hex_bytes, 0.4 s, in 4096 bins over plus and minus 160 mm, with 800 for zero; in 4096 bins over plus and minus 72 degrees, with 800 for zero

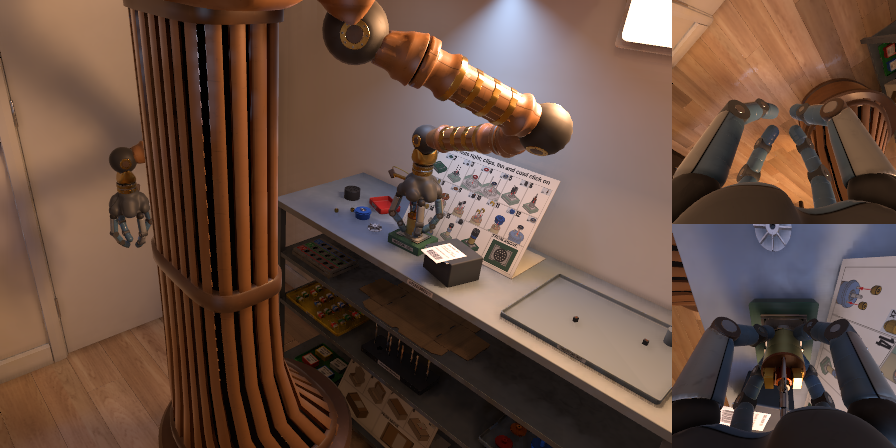R 279 731 1430, 0 100 1, 100 0 -1, 43, tips 0 -32 177, 31 0 177, 0 31 176, -31 0 176. L -628 887 1548, 0 100 0, 63 0 77, 30, tips 0 25 179, 24 0 179, 0 -25 179, -25 0 179. Base. Camera 1589, 2 45 89, 100 -5 0

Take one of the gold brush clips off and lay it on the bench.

7F97FB7BE800800800D8D8007E381483D7FE8137F88288177CE80381E800800800800800800D85800800800800800800800800800800800800800800800
